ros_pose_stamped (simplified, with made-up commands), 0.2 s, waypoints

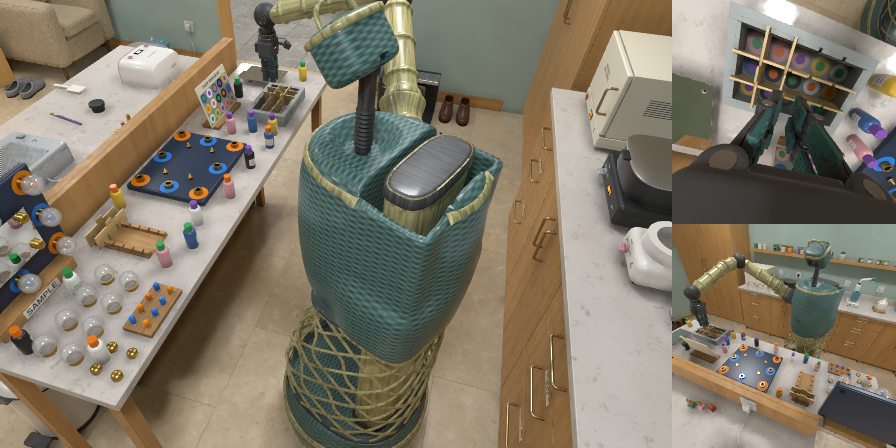R 802 -436 137, 1 0 -100, -40 92 0, 16. Base. Camera -458 755 1015, 43 -57 -70, -78 -63 2
pose: {position: {x: 0.8022, y: -0.4361, z: 0.1370}, orientation: {x: -0.204, y: 0.979, z: -0.001, w: 0.004}}
gripper: {position: 0.0160}
base: {forward: 0.0000, left: 0.0000, turn_left: 0.000}

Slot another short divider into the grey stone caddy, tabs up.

pose: {position: {x: 0.7950, y: -0.3967, z: 0.1420}, orientation: {x: -0.237, y: 0.972, z: 0.000, w: 0.004}}
